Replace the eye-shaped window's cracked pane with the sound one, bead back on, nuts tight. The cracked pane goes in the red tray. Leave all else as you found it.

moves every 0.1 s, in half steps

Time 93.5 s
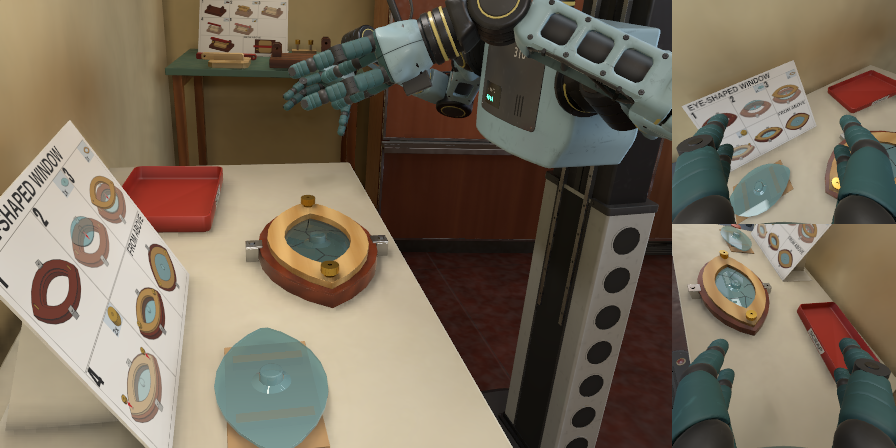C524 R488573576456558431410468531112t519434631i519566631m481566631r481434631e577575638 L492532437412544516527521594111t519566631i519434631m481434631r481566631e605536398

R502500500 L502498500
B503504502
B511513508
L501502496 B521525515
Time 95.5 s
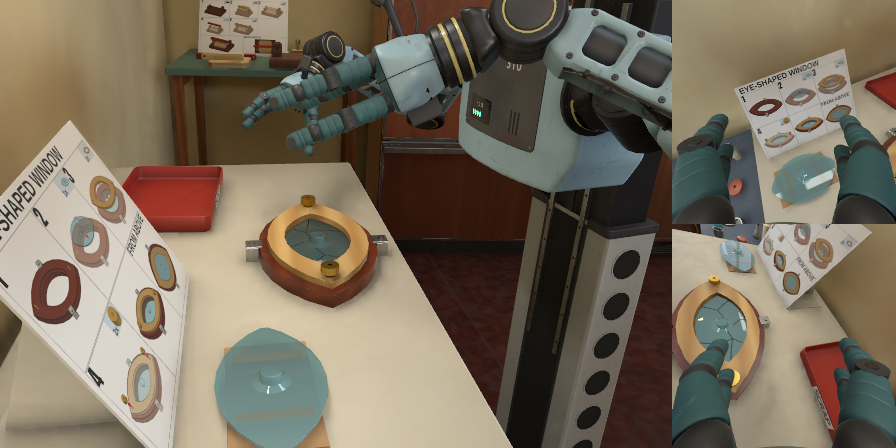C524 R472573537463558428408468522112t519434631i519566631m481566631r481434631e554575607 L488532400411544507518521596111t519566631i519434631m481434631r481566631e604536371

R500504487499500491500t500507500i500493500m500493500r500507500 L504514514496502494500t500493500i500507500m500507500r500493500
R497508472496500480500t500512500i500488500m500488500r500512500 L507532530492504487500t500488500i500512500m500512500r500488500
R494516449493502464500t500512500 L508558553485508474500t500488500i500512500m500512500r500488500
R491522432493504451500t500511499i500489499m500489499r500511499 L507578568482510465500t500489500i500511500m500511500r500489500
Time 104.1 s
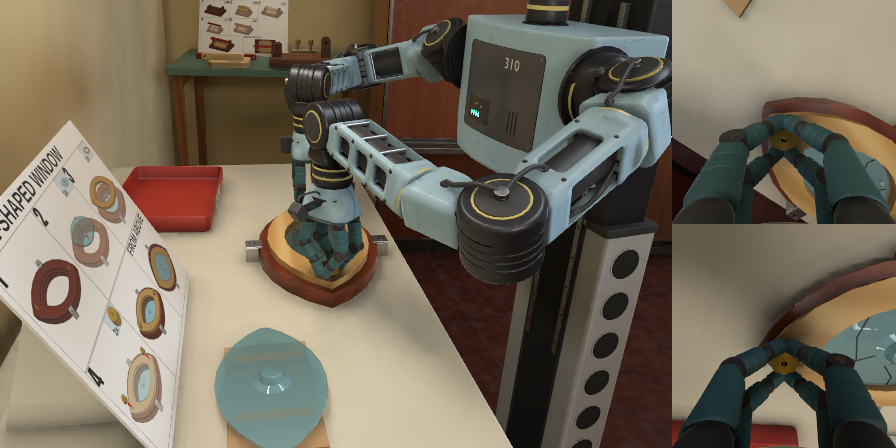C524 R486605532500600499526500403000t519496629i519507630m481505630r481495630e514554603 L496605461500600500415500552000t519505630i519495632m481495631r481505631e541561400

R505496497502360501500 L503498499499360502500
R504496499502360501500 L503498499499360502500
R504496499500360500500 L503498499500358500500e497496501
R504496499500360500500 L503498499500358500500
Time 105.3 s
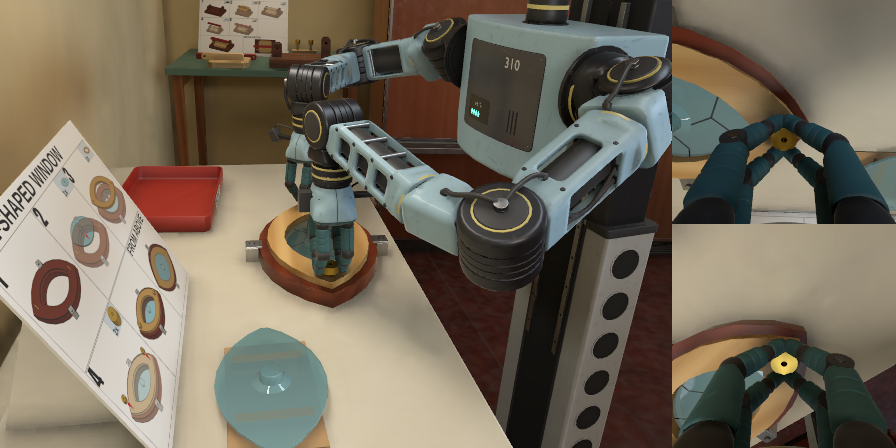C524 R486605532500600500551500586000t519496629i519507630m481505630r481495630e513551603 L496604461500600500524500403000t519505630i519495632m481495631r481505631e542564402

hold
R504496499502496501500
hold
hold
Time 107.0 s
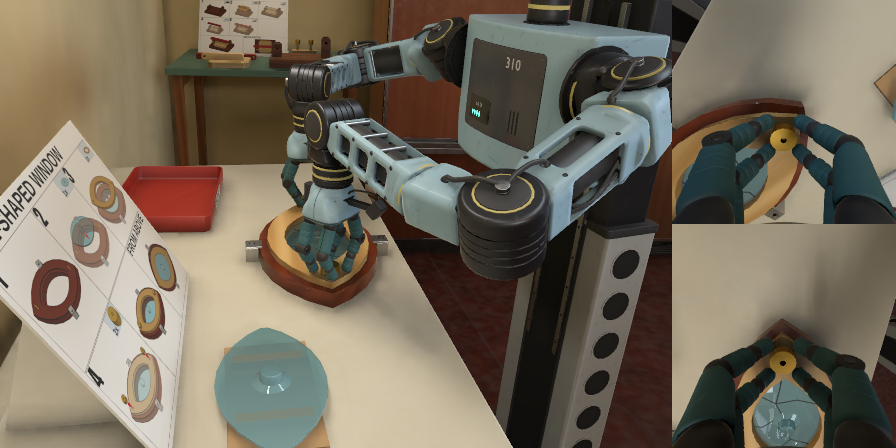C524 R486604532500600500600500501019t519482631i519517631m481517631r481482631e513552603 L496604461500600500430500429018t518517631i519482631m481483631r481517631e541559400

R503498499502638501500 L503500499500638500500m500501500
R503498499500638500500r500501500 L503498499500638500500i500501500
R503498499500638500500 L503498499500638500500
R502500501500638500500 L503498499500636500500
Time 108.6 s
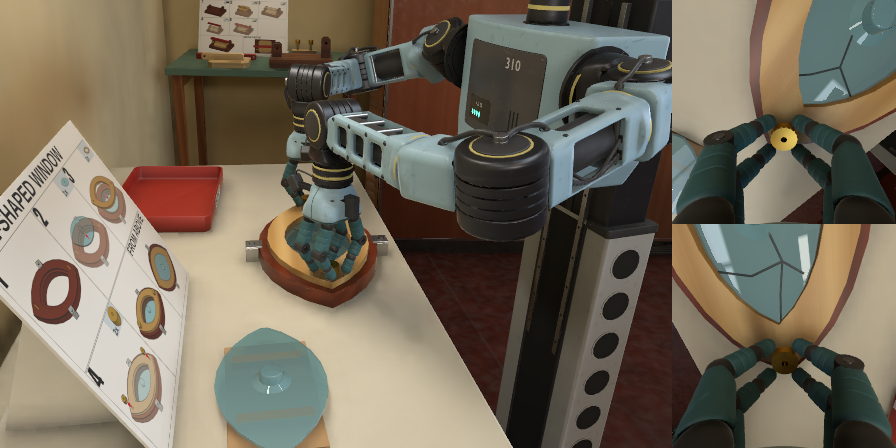C524 R486604532500600500400500504017t519484631i519516631m481516631r481484631e514556602 L496604461500600499571501570016t518516631i519484631m481483631r481516631e538547397

R503498499502638501500 L503498499500638500500
R503500499502638501500 L503498499500638500500
R503498499501638503500 L503500499500638500500
R503500499499638502500 L503500499501638498500
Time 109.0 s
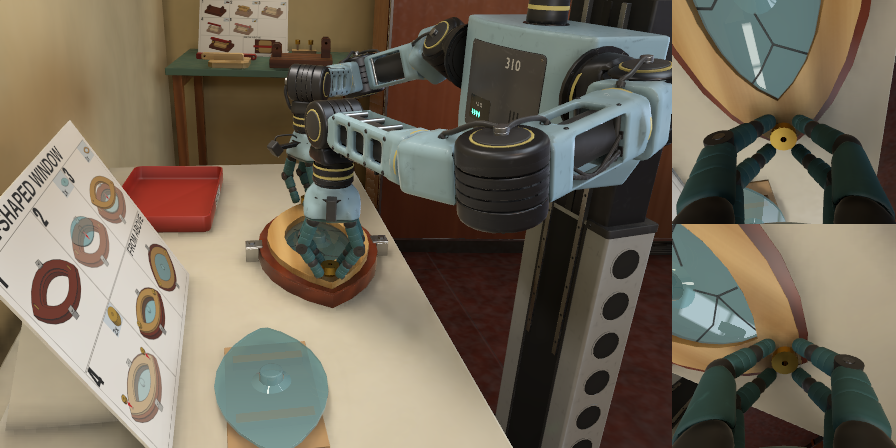C524 R486604532500600500442500582017t519484631i519516631m481516631r481484631e514558602 L496604461500600499599500486016t518516631i519484631m481483631r481516631e538545397

R503498499500632500500 L503500499501630498500
R503500499500594500500 L502498501500592500500
L500498500500548500500
hold
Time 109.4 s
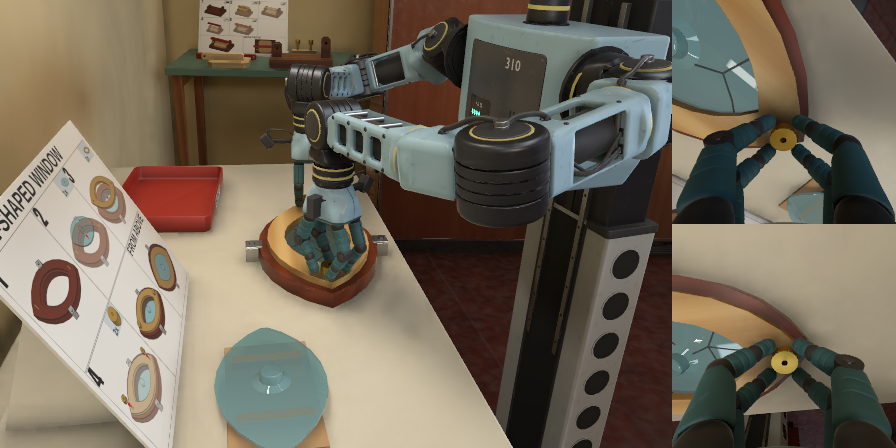C524 R486604532500600500499500600017t519484631i519516631m481516631r481484631e515559602 L496604461500600500574500432016t518516631i519484631m481483631r481516631e538544397

hold
R502498501
R502498501500500500500
Rt500505500i500495500m500495500r500505500 Lt500495500i500505500m500505500r500495500
hold
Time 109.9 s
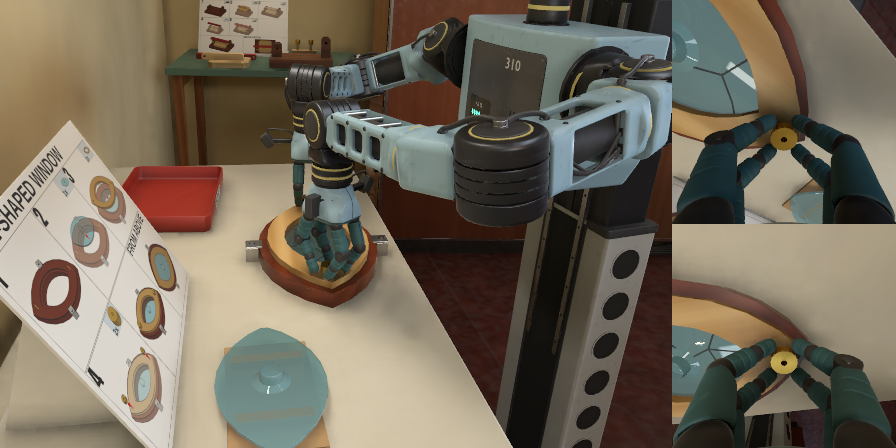C524 R486604532500600500501500600015t519484631i519516631m481516631r481484631e515559602 L496604461500600499573500431014t518515631i519484631m481484631r481516631e538544397

Ri500495500 Lt500495500m500505500
Rt500505500i500495500m500495500r500505500 Lt500495500i500505500m500505500r500495500
Rt500505500i500495500m500495500r500505500 Lt500495500i500505500m500505500r500495500
Rt500503500i500495500m500495500 Lt500500499m500505500r500495500
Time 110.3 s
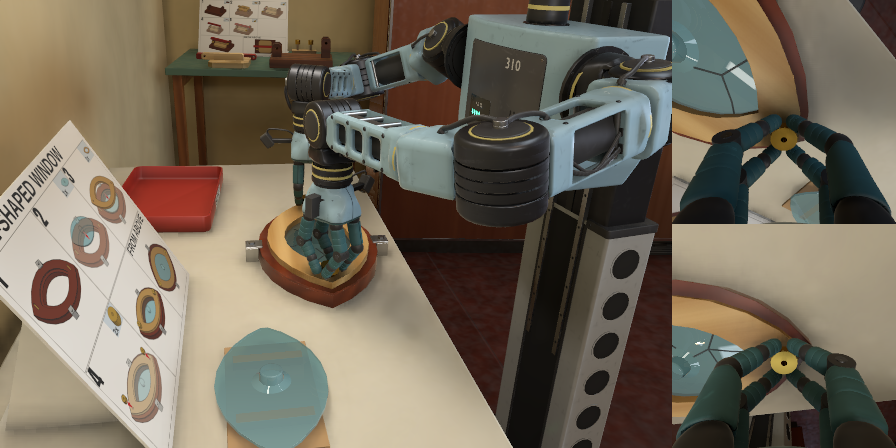C524 R486604532500600500501500600004t519490631i519510632m481509631r481491631e515559602 L496604461500600499573500431003t519509632i519490631m481490631r481509631e538544397

Rt500499500i500500499m500495500r500505500 Lt500501500i500505500m500501500r500495500
Rt500503499i500496498m500497499r500503499 Lt500498499i500502499m500502499r500499499
Rt500505498i500494497m500496498r500504498 Lt500494499i500505498m500506498r500495498
Ri500493498 Lr500495497
R503498499500476500500 L503500499500476500500m500505498
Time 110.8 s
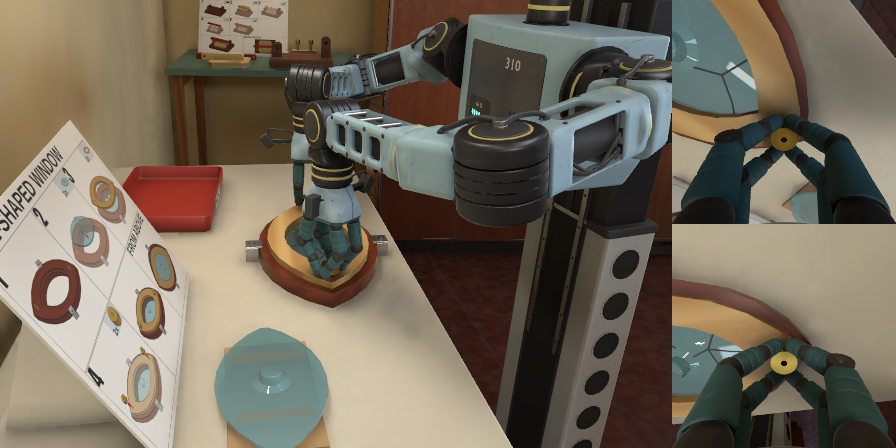C524 R486604532500600500500500600001t519492631i519509631m481508631r481493631e515559602 L496604461500600499573500432000t519507631i519491631m481493631r481508631e538544397

R503498499500432500500m500496498 L503498499500432500500i500505498m500505498
R503498499500392500500r500504498 L503498499499392502500r500495498
R503496499500370500500 L503498499499372502500
R504496499500362500500 L503498499501364503500
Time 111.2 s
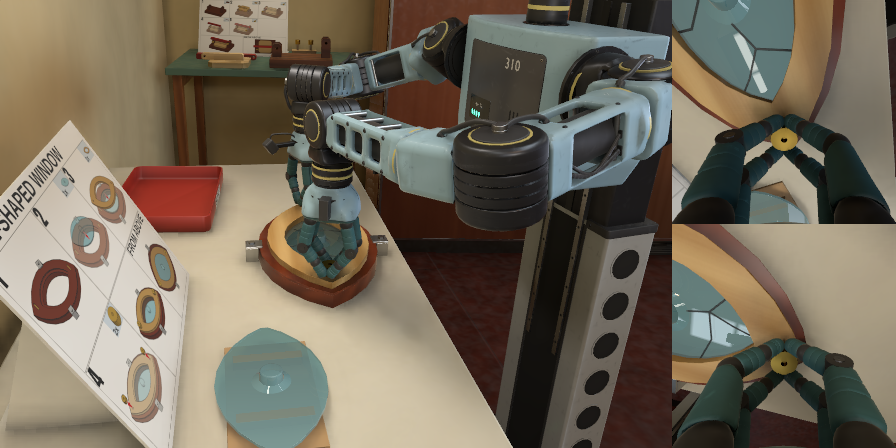C524 R486604532500600500443500582000t519493630i519508631m481507630r481493630e514559602 L496604461500600499599500486000t519507631i519492631m481493631r481507631e538545397

R504496499500360500500e495484503 L503498499502362501500
R503496499500360500500 L503498499502362501500
R503496499500360500500 L503496499500362500500
R503496499498360499500 L504498499499362502500
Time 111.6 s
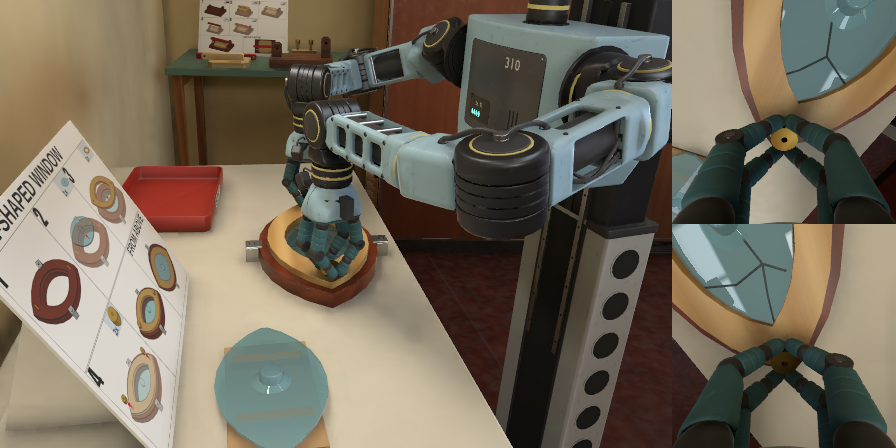C524 R486604532500600501403500523000t519493630i519509631m481507630r481493630e514556602 L496604461500600500584500554000t519507631i519493631m481493631r481507631e539547397

R503496499498360499500 L504498499499362502500
R503496499500362500500 L503498499499362502500
R503496499500362500500 L503498499500362500500
R503496497500360500500 L503498499500360500500
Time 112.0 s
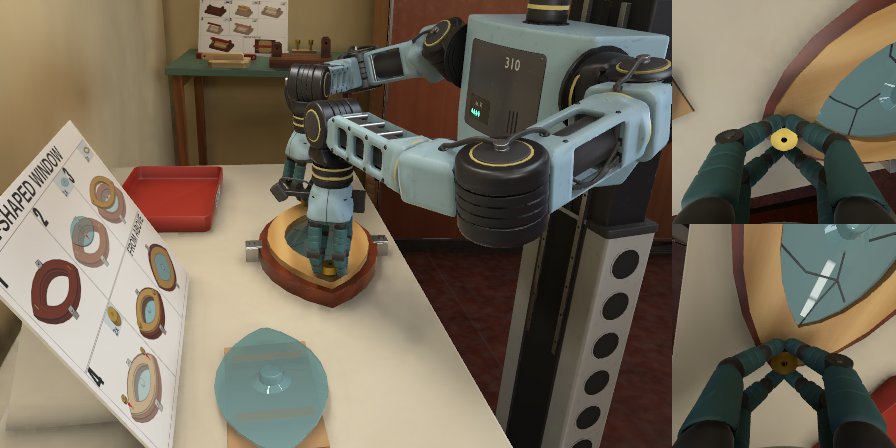C524 R486604532500600500423500436000t519493630i519508631m481507630r481493630e514555603 L496604461500600500508500600000t519507631i519493631m481493631r481507631e539549397

R503498497500360500500 L503498499500360500500
R505498497500360500500 L503498499499362502500
R504496499500360500500 L503498499499362502500
R504496499500360500500 L503498499499362502500
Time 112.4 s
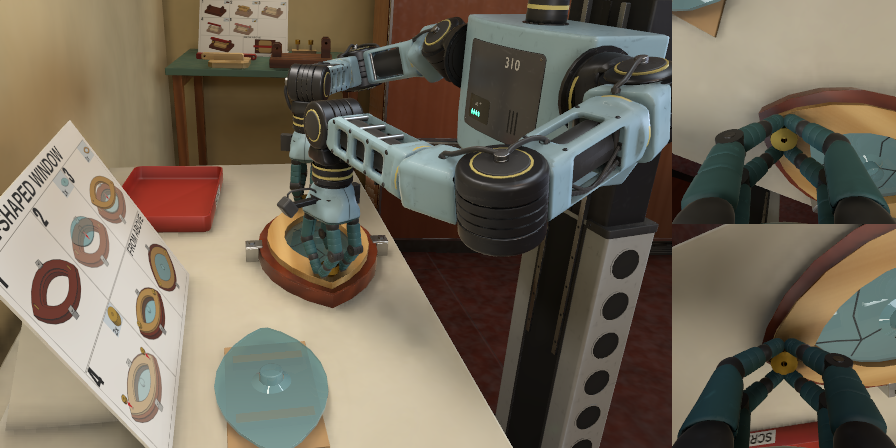C524 R486604532500600500495500400000t519493630i519508631m481507630r481493630e513554603 L496604461500600500432500574000t519507631i519493631m481493631r481507631e539552398

R504498499500360500500 L503498499500362500500
R505498497500360500500 L503498499500362500500
R505498497500362500500 L503498499500362500500
R504496499500362500500 L503498499500362500500
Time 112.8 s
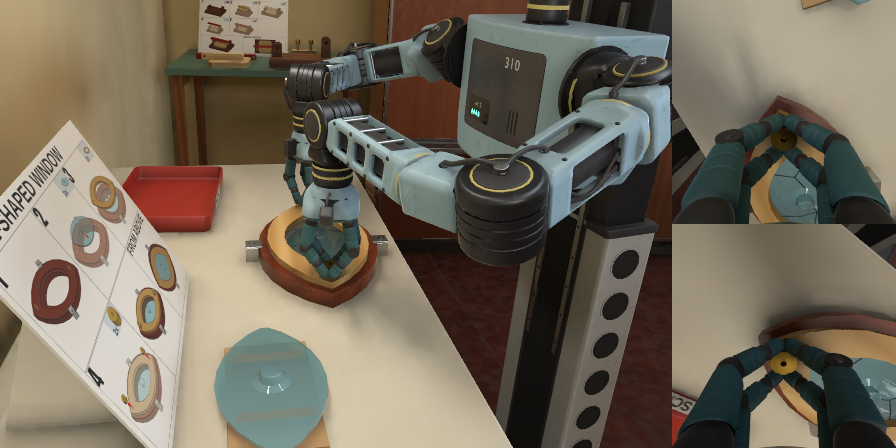C524 R486604532500600500570500429000t519493630i519508631m481506630r481492630e513553603 L496604461500600500400500501000t519507631i519493631m481493631r481507631e540555398

R504498499500360500500 L503498499500362500500
R504498499500360500500 L503498499499360502500
R504498499500360500500 L503498499499360502500
R504498499499360502500 L503498499500362500500
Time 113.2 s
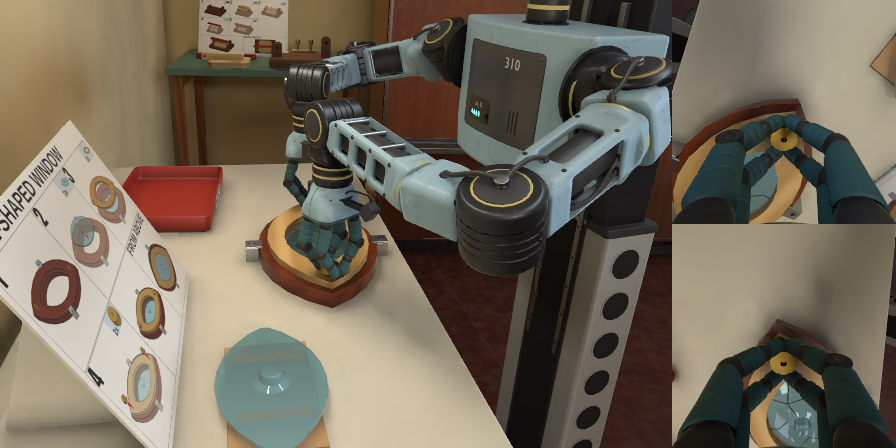C524 R486604532501600500600499503000t519493630i519508631m481506630r481492630e513553603 L496604461500600500432500427000t519507631i519493631m481493631r481507631e541558399

R503498499499360502500 L503498499500362500500
R503498499499360502500 L503498499500362500500
R503498499500360500500e494490498 L503498499500362500500
R504498499500386500500 L503498499500386500500
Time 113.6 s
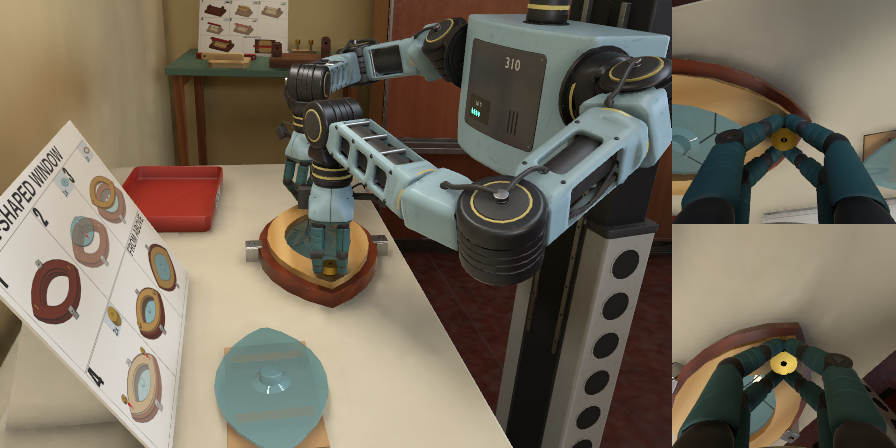C524 R486604532500600500573500569000t519493630i519508631m481506630r481492630e513552603 L496604461500600499496500400000t519507631i519493631m481493631r481507631e541562401

R503498499500430500500 L503498499500430500500
hold
hold
hold
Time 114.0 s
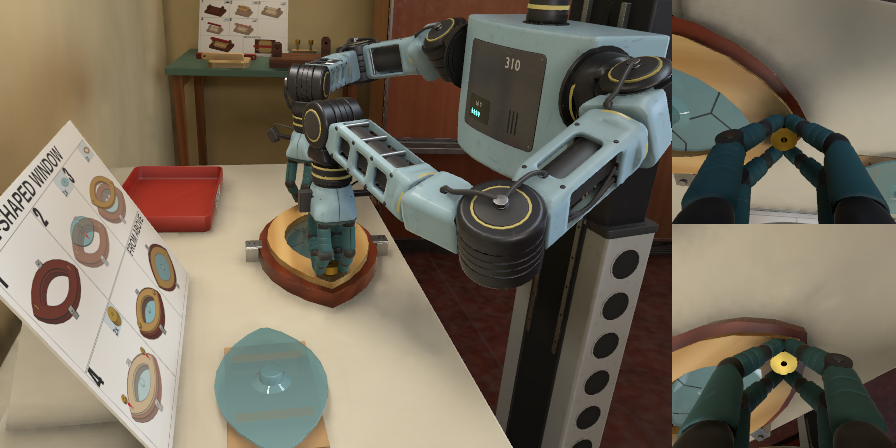C524 R486604532500600500548500588000t519493630i519508631m481506630r481492630e513551603 L496604461500600499526499404000t519507631i519493631m481493631r481507631e542563401

hold
R504498499500504500500 L503498499499504502500
R504498499500514500500t500499500i500499499m500500499r500501500 L503498499499514502500t500500499i500501499m500501499r500499499
R504498499500552500500t500495500i500504499m500506500r500496500 L503498499500552500500t500505500i500496500m500496500r500505500
R503498499502592501500t499492501i500508500m500509501r500492501 L503498499500592500500t500509500i500492500m500492500r500509500
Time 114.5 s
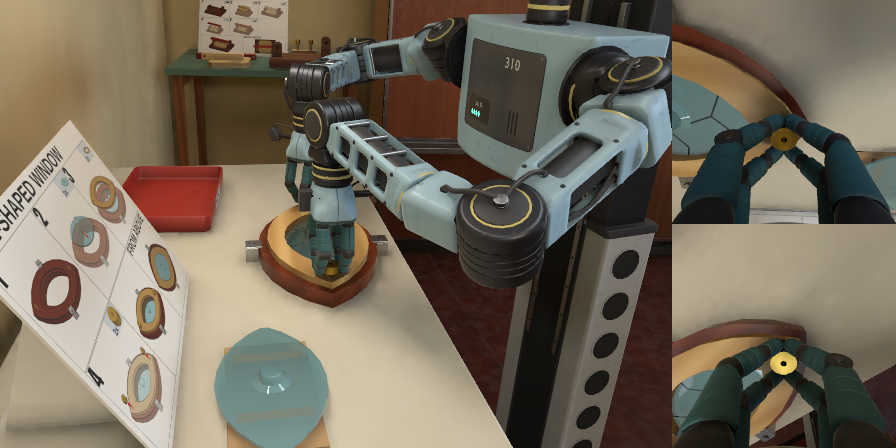C524 R486604532500600500557500582000t519491631i519508631m481508630r481492630e513551603 L496604461500600499517499401000t519508631i519491631m481492631r481508631e542563401

R503498499502622501500t499492501i500509501m500509501r500491501 L503498499500622500500t499509500i500492500m500491500r500509500
R503498499502634501500t499493501i500508501r500492501 L503498499500634500500t499507500i500493500m500492500
R503498499500638500500t500497500i500503500m500503500r500497500 L503500499501636498500t500502500i500497500m500496500r500503500
R503498499500640500500 L503500499501636498500m500499500
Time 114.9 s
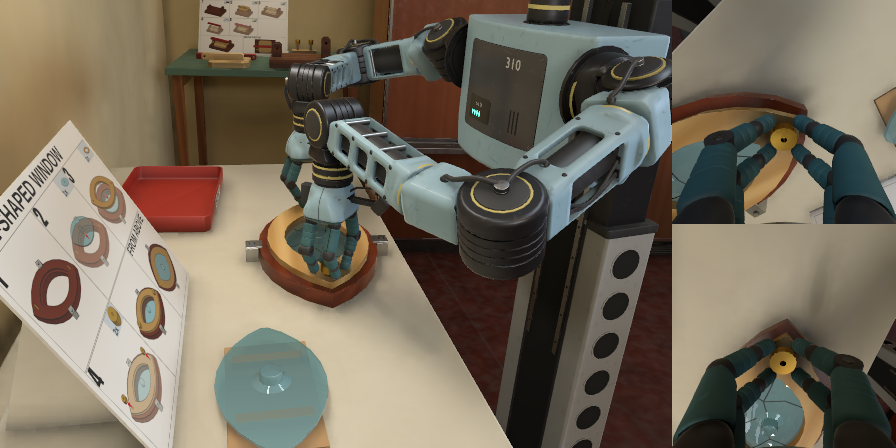C524 R486604532500600500598500521018t518483631i519517631m481516631r481483631e513552603 L496604461500600499445499416017t518517631i519483631m481483631r481516631e541559400

R503498499500640500500t500501500 L503500499501636498500
R501498498500638500500t500501500 L503498499500638500500
R503500499500638500500 L503498499500638500500
R503500499502638501500 L503498499500638500500
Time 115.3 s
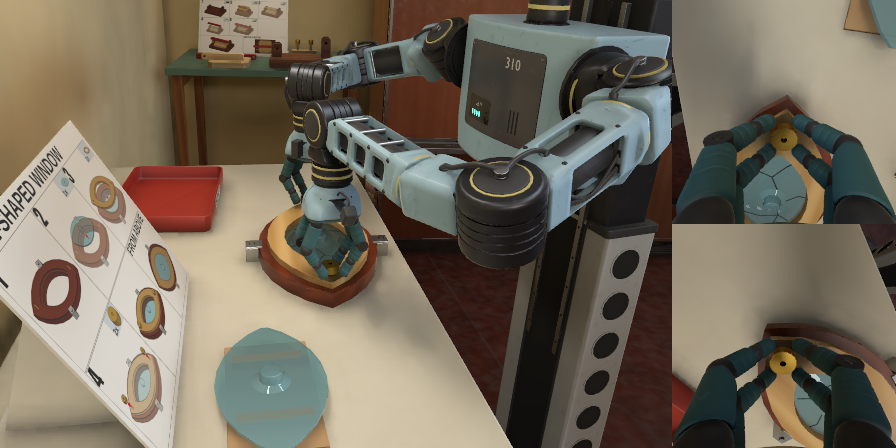C524 R486604532500600500582500443016t518484631i519516631m481516631r481484631e513553603 L496604461500600499402500483016t519516631i519483631m481484631r481517631e540555399

R503498499502638501500 L503500499500638500500r500499500
R503498499500638500500 L503498499502638501500
R502498501500640500500 L503498499500636500500
R503500499500640500500e498500499 L503498499500636500500
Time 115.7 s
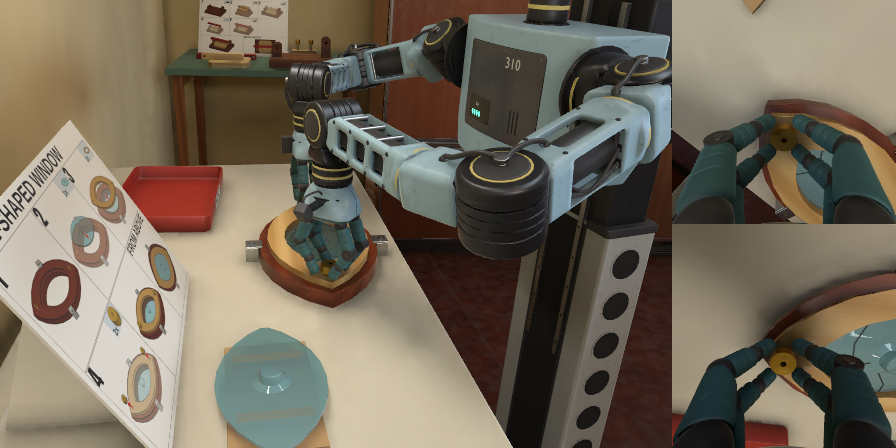C524 R486604532500600500514500401016t518484631i519516631m481516631r481484631e513554603 L496604461500600500420500560016t519516631i519483631m481484631r481516631e539552398

R503500499500638500500 L503500499500638500500
R501498498500638500500 L503500499500638500500
R502498501500638500500 L503498499500638500500
R502498501500638500500 L503498499500638500500
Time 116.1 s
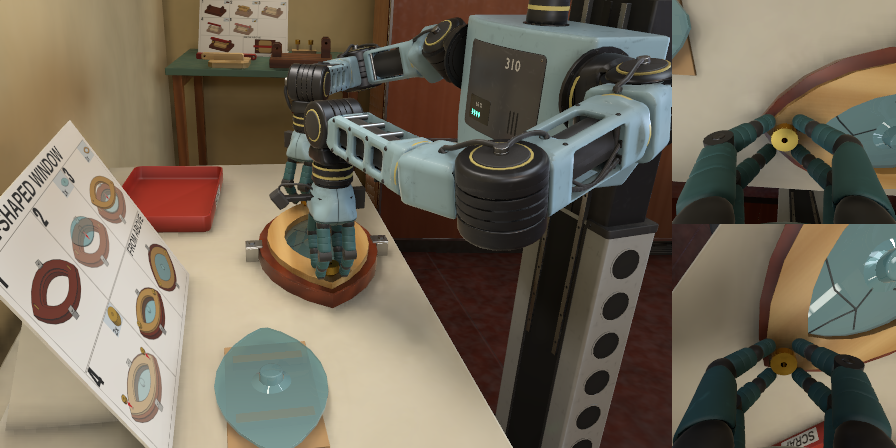C524 R486604532501600500437500422016t518484631i519516631m481516631r481484631e513554603 L496604461500600499489501599016t519516631i519483631m481484631r481516631e539550398

R502498501500638500500 L503498499501638498500
R503498499502638501500 L503500499501636498500
R503498499502640501500 L502500501501636498500
R503500499502640501500 L502498501502636501500
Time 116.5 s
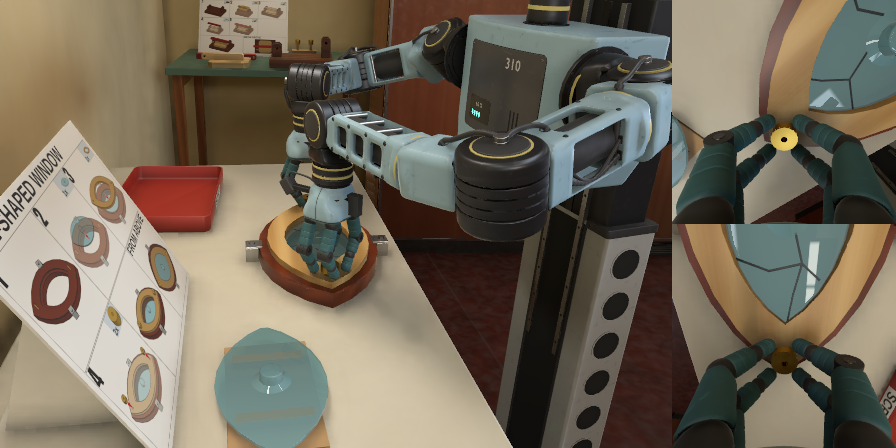C524 R486604532501600500400501493016t518484631i519516631m481516631r481484631e514556602 L496604461500600499564500577016t519516631i519483631m481484631r481516631e538548397

R503500499499638502500 L503498499500638500500
R503498499499638502500 L503498499500638500500
R504498499499638502500 L503498499500638500500
R503498499500638500500 L503498499500638500500
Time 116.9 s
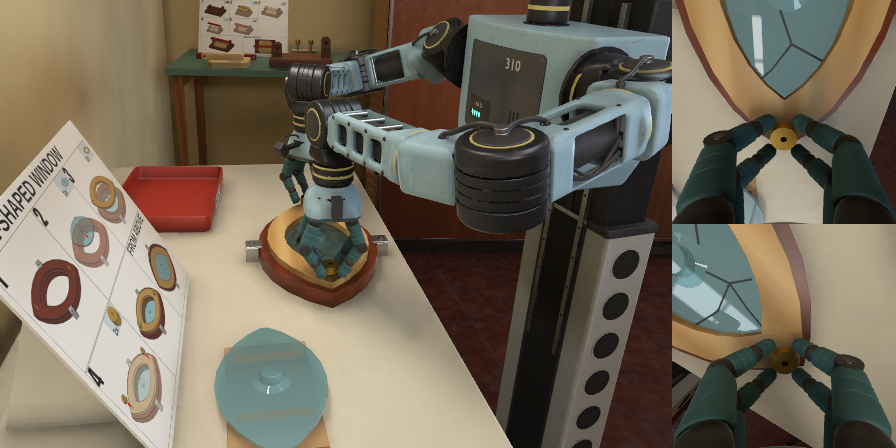C524 R486604532500600500421500561016t518484631i519516631m481516631r481484631e514557602 L496604461500600499599500516016t519516631i519483631m481484631r481516631e538545397

R503500499500638500500 L503500499501638498500
R502500501502632501500 L503500499501630498500
R503500499502594501500 L500500500500592500500
R503498499 L500498500500548500500
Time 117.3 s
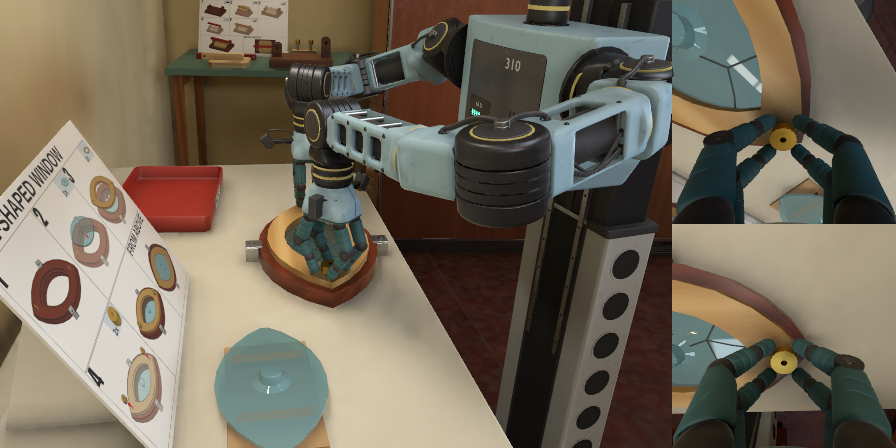C524 R486604532500600500494500600016t518484631i519516631m481516631r481484631e515559602 L496604461500600500577500436016t519516631i519483631m481484631r481516631e538544397

R503498499500516500500
hold
L503500499
hold
Rt500506500i500496500m500496500r500505500 Lt500496500i500505500m500504500r500496500
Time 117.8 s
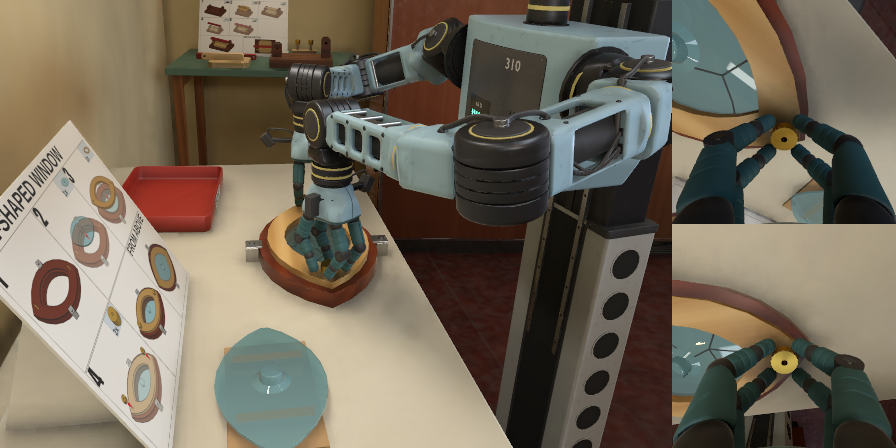C524 R486604532500600500501500600016t518484631i519516631m481516631r481484631e515560602 L496604461500600500572500431016t519516631i519483631m481484631r481516631e538544397

hold
Rt500506500i500496500m500496500r500505500 Lt500496500m500504500
Rt500506500i500495500m500495500r500505500 Lt500495500i500505500m500504500r500496500
Rt500501500r500505500 Li500505500m500504500r500496500
